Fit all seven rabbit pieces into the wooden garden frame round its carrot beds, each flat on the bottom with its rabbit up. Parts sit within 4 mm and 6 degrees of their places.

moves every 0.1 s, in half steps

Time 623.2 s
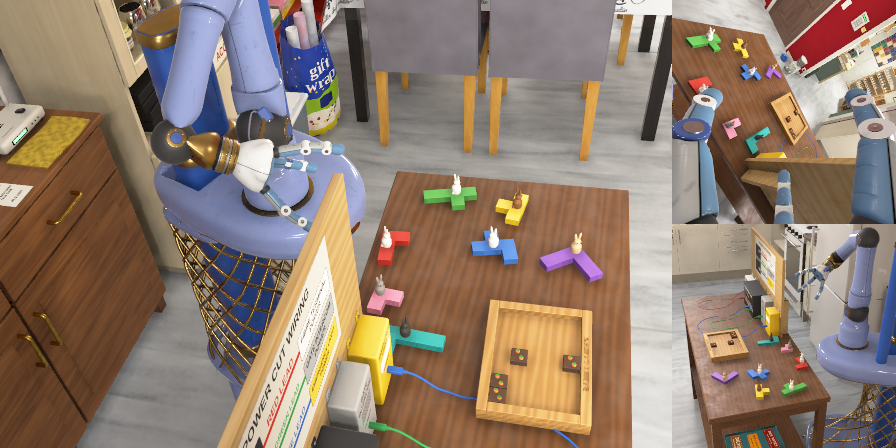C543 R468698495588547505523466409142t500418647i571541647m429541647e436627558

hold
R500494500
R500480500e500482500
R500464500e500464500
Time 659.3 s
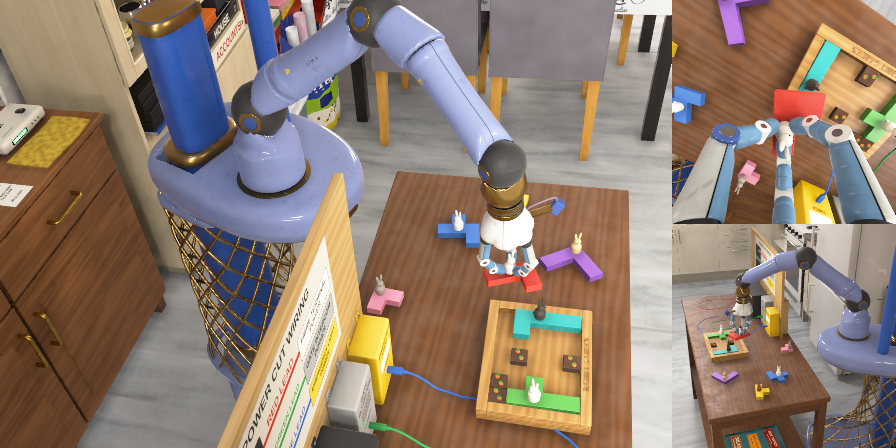C543 R551745478511599507465511407014t500486644i513508645m487507645e500648532

R575516424496548500500
R568524434496544498500
R550524451499532497500
R532518469499520497500
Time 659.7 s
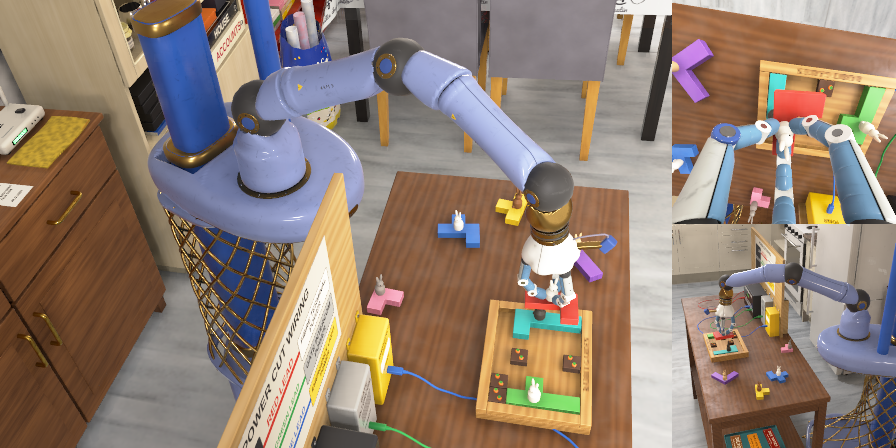C543 R565748464511599503438509422014t500486644i513508645m487507645e507666523

R516510486
R505504496498504499500t500526483m535481470
hold
R500500500499500497500
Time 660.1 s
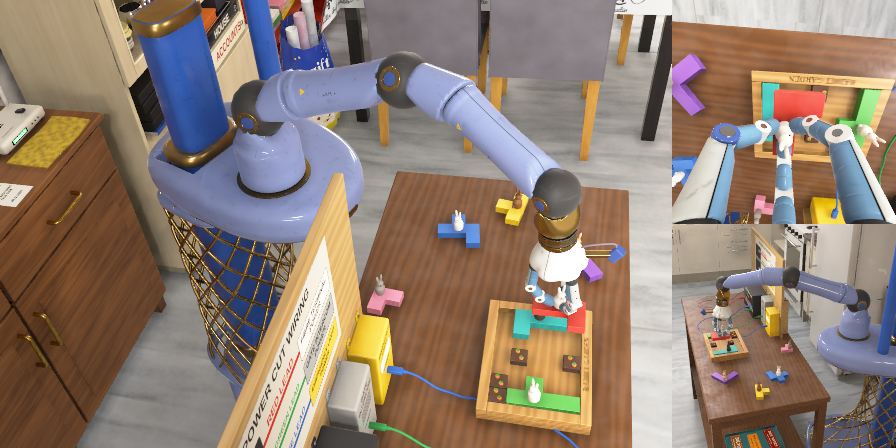C543 R567750462512599501435509425014t500486644i513508645m487508645e508669521

hold
hold
hold
R500510500499500502500
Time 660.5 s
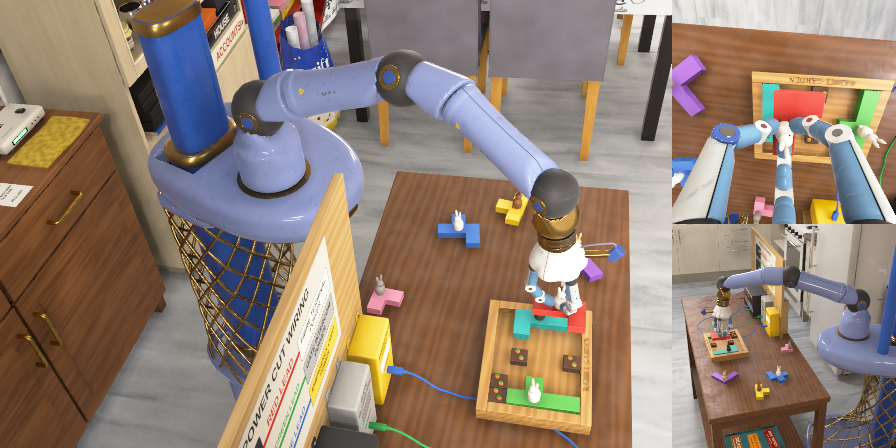C543 R567750462513599501435509425014t500486644i513508645m487508645e508669522

R500522500
R501538498
R500548500
R500546500499498502500
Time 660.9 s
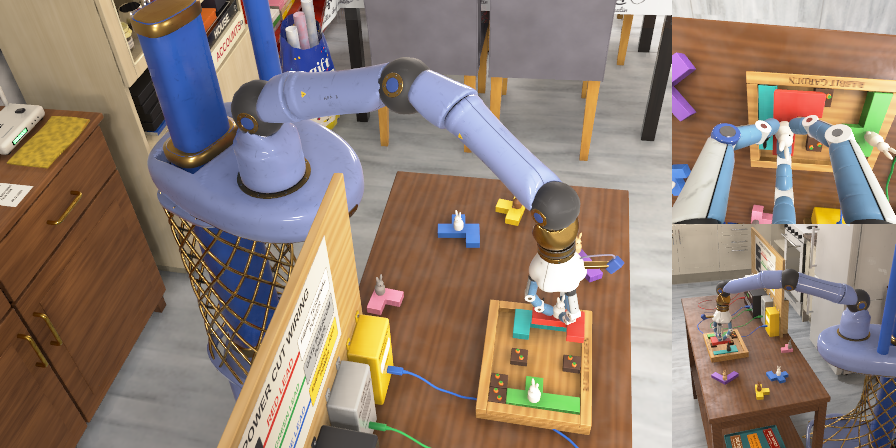C543 R567757462512599501435509425014t500486644i513508645m487508645e509673521

R500534500
R500518500500500500500
R498506499
hold
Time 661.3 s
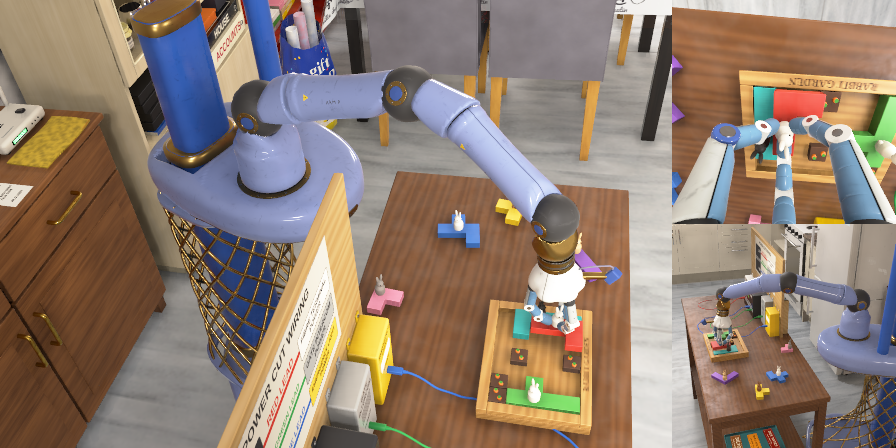C543 R567763462511599501435508424014t500486644i513508645m487508645e510676520

hold
hold
R499502502
R499506502e504504506
R500508500e504508505
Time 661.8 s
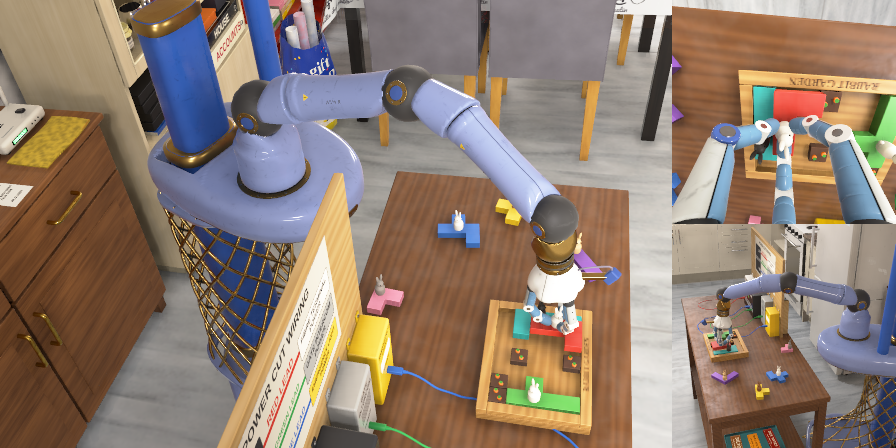C543 R567763462511599501435508424014t500486644i513508645m487508645e510676521

R498510499
R498510499
R499510502
R499510502
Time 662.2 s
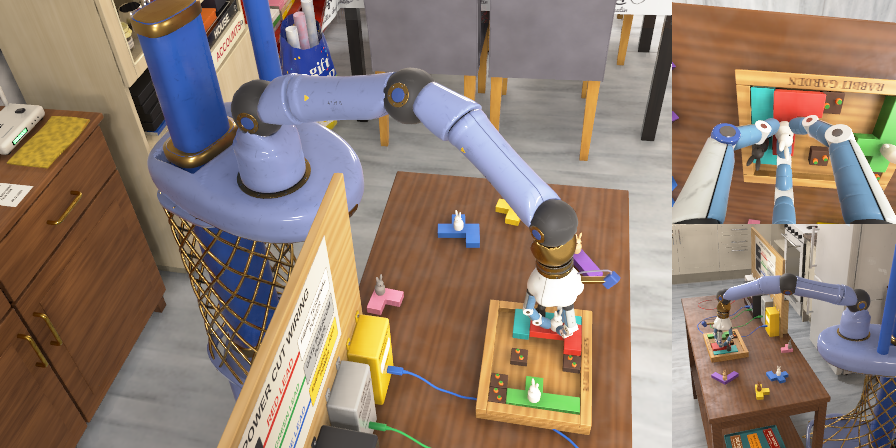C543 R567765462511599501435508424014t500486644i513508645m487508645e510677521

R500510500
R500510500
R500508500498502499500
R500508500
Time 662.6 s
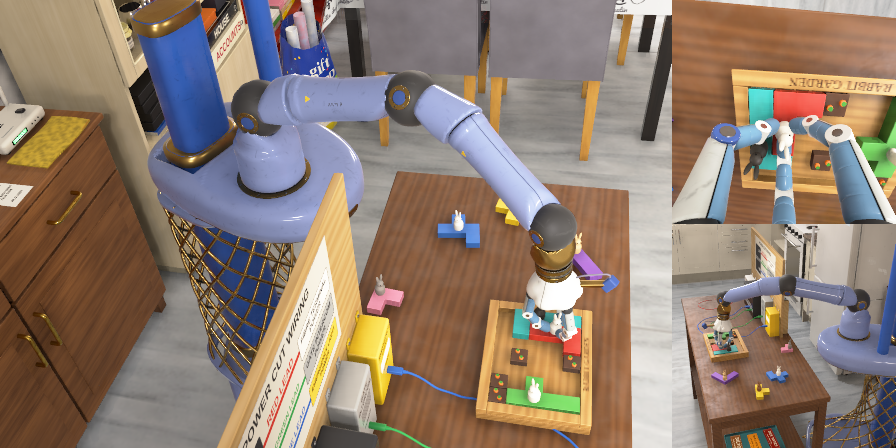C543 R567768462511599500435508425014t500486644i513508645m487508645e511678521

R500506500
R500506500
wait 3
R500502500t500514493i481489488m520489487
R500500500t500501500i499500500m501500500
R502498501t500499500i501500500m499500500
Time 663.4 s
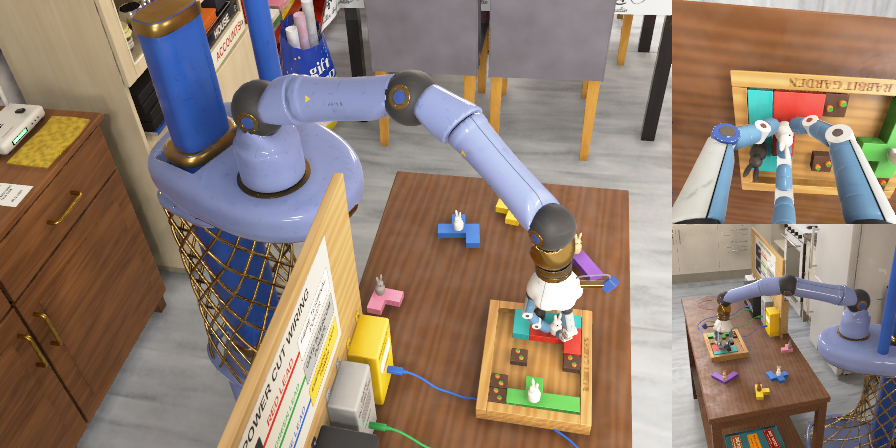C543 R567768462512599500434508425015t500485645i513508645m486508645e511678521

Rt500499500i501500500m499500500
Rt500498499i501500499m499500499
Rt500498499i501501499m499501499
Rt500493500i505503500m495503500
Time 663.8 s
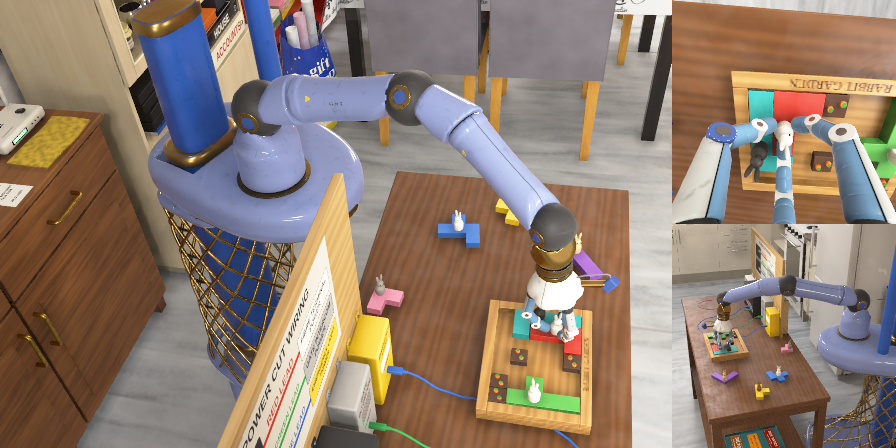C543 R568768462512599500434508425021t500482644i516509645m484509645e511678521

R497494501t500493501i506503501m494503501
R497482501t500495502m495503502
R500468500
R502444501498500499500t500499501i502501501
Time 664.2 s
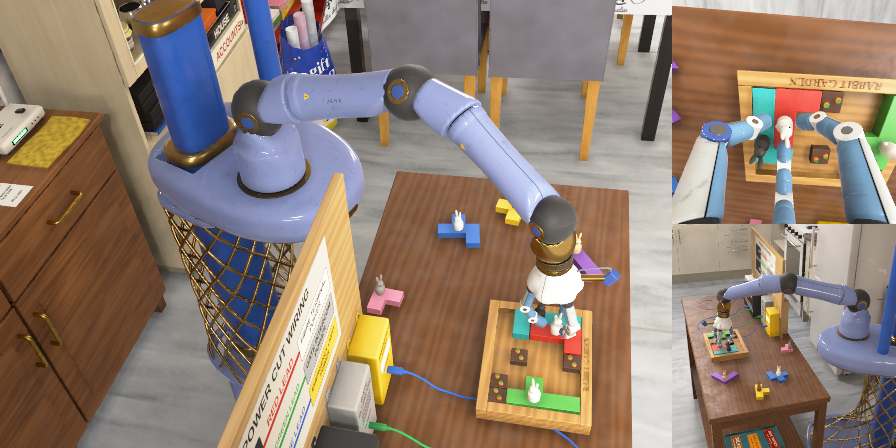C543 R567764463512599500434508425033t500475646i521512646m478512646e510676521

R504424506496500495500
R509424522485500486500
R515442541475500474500
R522468566470500462500
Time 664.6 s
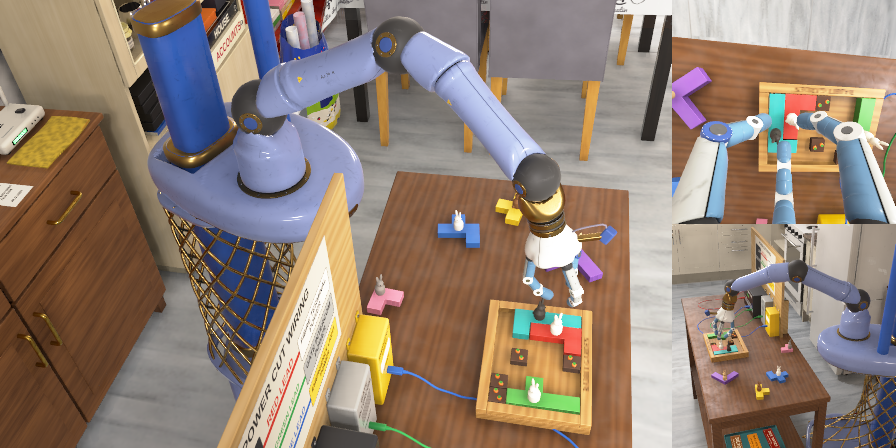C543 R571749469527595487436508424034t500475646i522513646m478513647e507659532

R529488583470500458500
R534498596478500464500
R537500602490498475500e475460532
R542500602502496492500
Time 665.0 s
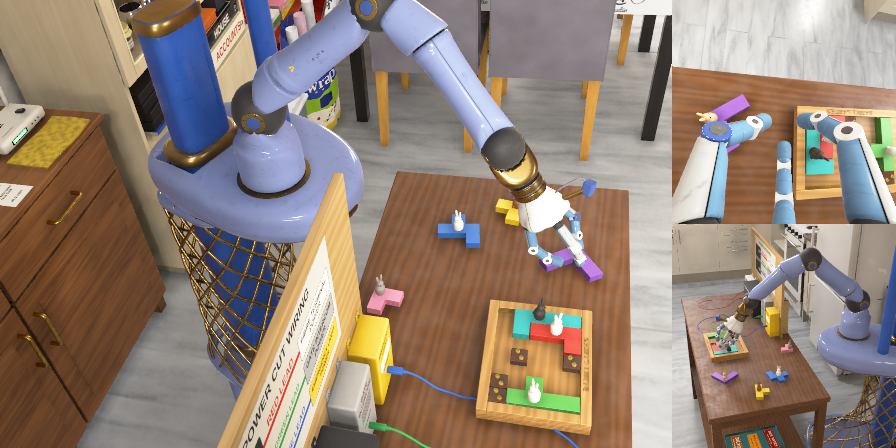C543 R578748487549584476438514422035t500475646i522513646m478513647e499644543

R545502600513494509500
R550506595522494527500
R545512584525496544500
R535528568523498552500
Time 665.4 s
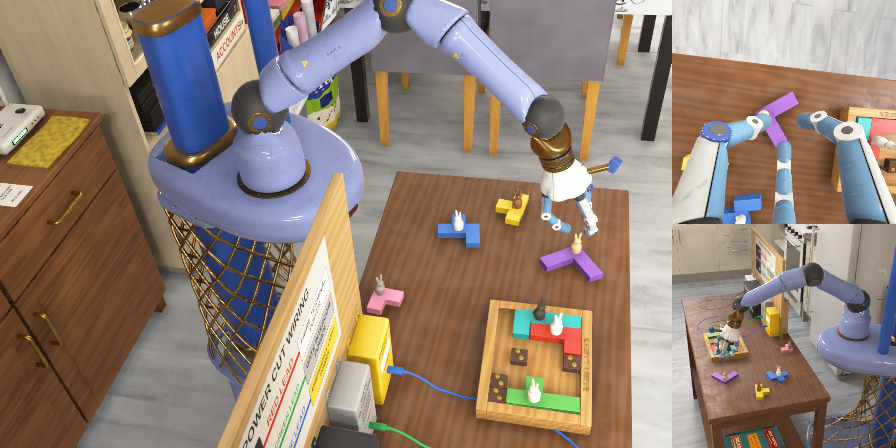C543 R588750510528596492438511422035t500475646i522513646m478513647e508654558

R528544550520500553500
R518542532513500540500
R509530518509500527500
R503514508
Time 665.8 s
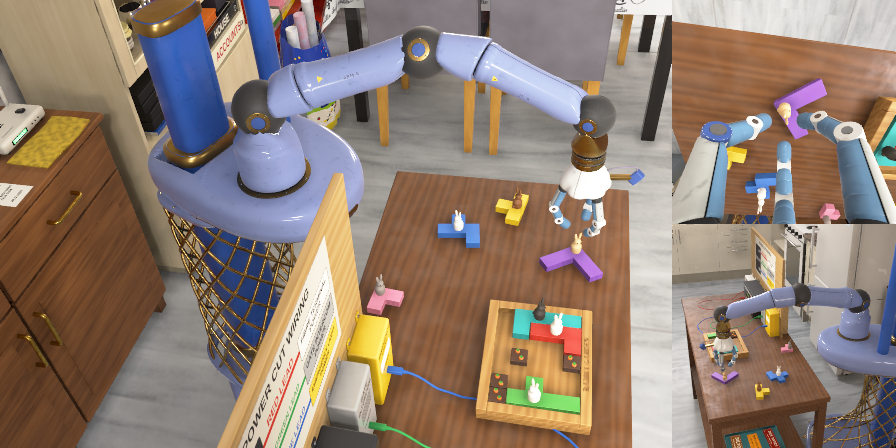C543 R590758517500600499437500423035t500475646i522513646m478513647e518676553

R500506500503500504500
hold
hold
hold
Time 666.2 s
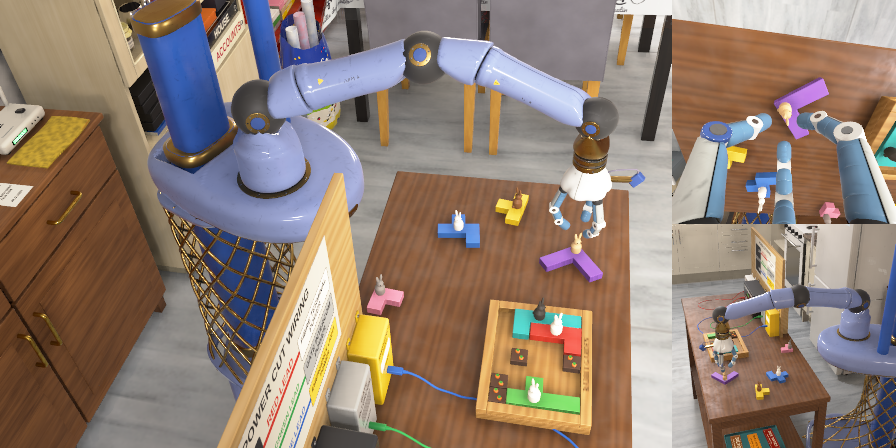C543 R590758517500600500437500423035t500475646i522513646m478513647e519678552

R498514499
R498530499
R499542497
R499548497
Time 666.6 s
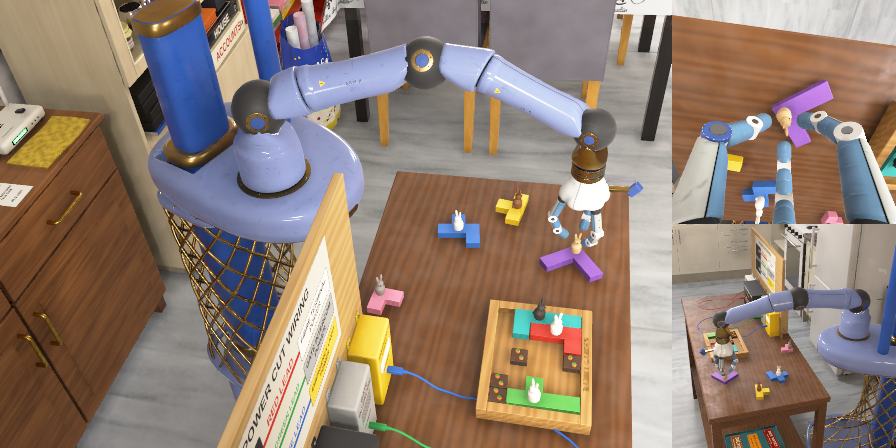C543 R590765517500600500437500423035t500475646i522513646m478513647e519680551

R500546500
R500536500499500497500
R500522500
R499512502
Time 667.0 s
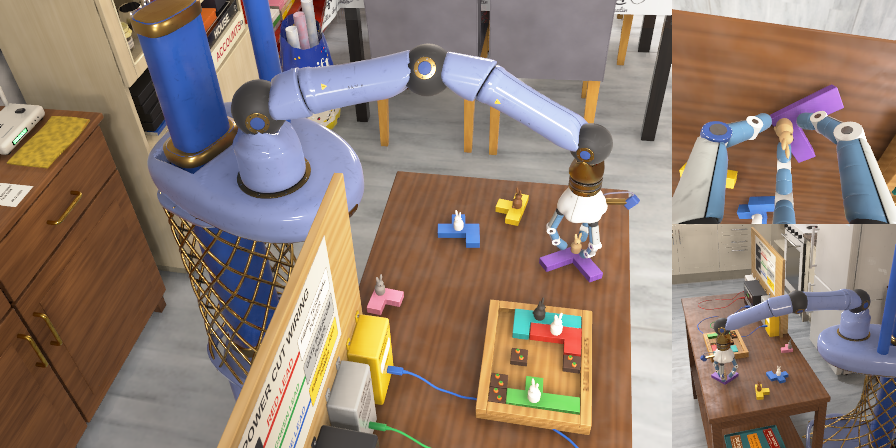C543 R590772517501600500437500423035t500475646i522513646m478513647e520684551

hold
hold
hold
Rt500505500i495497500m505497500
Rt500511500i490495500m510494500
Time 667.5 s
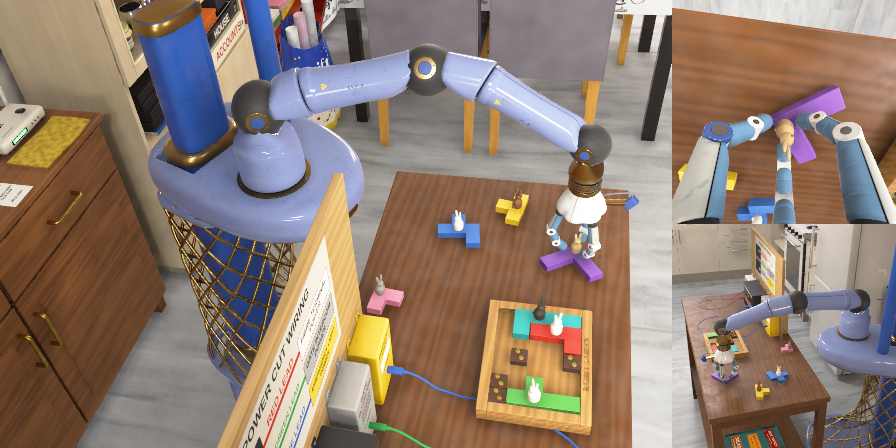C543 R590772517501600500437500423032t500476646i521512647m479512647e520684551

Rt500505500i496498500m503498500
Rt500509496i488493494m512493494
Rt500520489i475485483m525486483
Rt500527484i467481474m533481474
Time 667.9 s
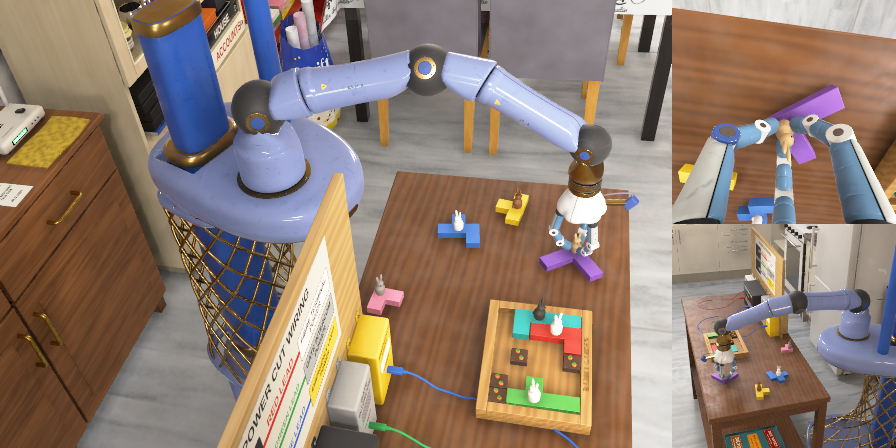C543 R590772517501600500437500423014t500485645i514508645m487507645e520684551

R500494500t500526484
R500486500i467481474
R498474499t500526484i467481473m532482474
R498462499t500526483i466480472m533481473
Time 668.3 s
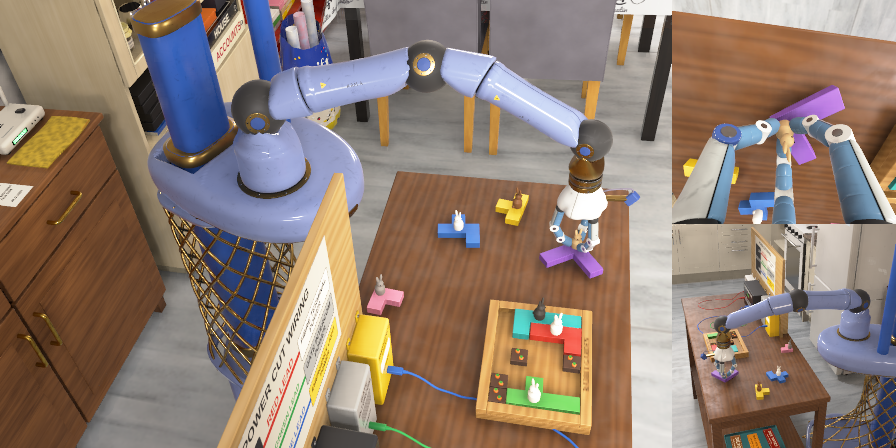C543 R590768517501600500437500423013t500486645i513508645m487507645e520682552

R500458500t500527482i466480471m533481472
R500464500i465480470m534481471
R500474500t500528481i465479469m535481470
hold
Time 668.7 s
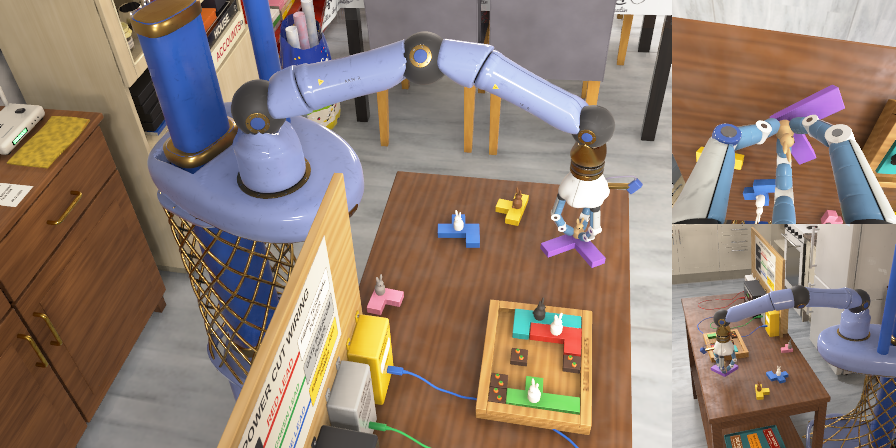C543 R590762517501600500437500423013t500486645i513508645m488507645e519678552

hold
hold
R496482494500492500500
R491464486500482500500
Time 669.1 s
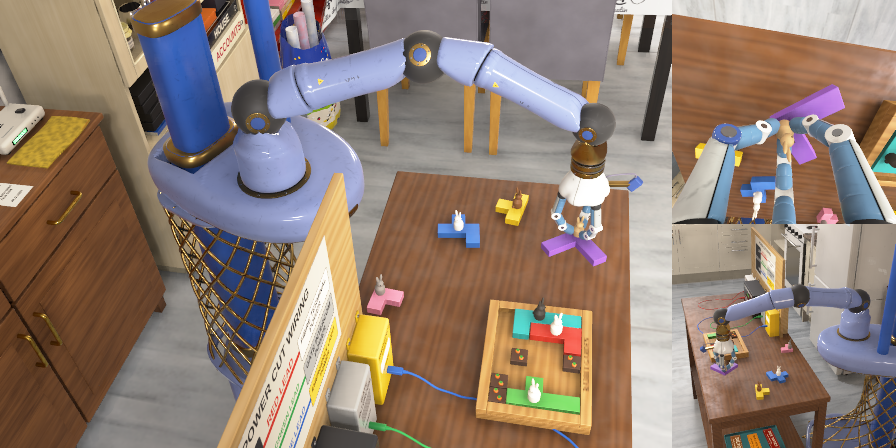C543 R589759516501600500440500420013t500486645i513508645m488507645e519677552

R481440477500470500500
R472428467500458500500
R466440462499450502500e481454488
R466462460501448503500e485470486
